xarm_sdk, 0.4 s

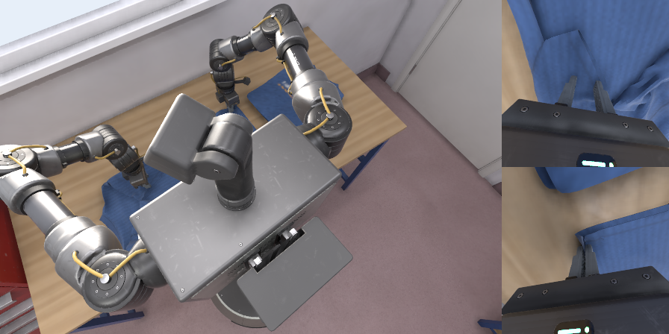R 535 -283 14, -7 1 -100, -99 10 7, 3. L 461 163 23, 0 0 -100, -96 28 0, 33. Base. Camera -104 75 1021, 33 -24 -91, -61 -79 -2
right.set_servo_cartesian([535.5, -283.5, 14.0, 176.1, 0.2, -95.9])
right.set_gripper_position(23)
left.set_servo_cartesian([460.6, 162.5, 23.2, 179.9, -0.1, -106.5])
left.set_gripper_position(253)
base.move(0.0, 0.0, 0.0)

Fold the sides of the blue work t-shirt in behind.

right.set_servo_cartesian([535.3, -284.6, 9.8, 176.0, 0.0, -96.1])
right.set_gripper_position(37)
left.set_servo_cartesian([461.2, 162.8, 19.8, 179.9, -0.1, -106.3])
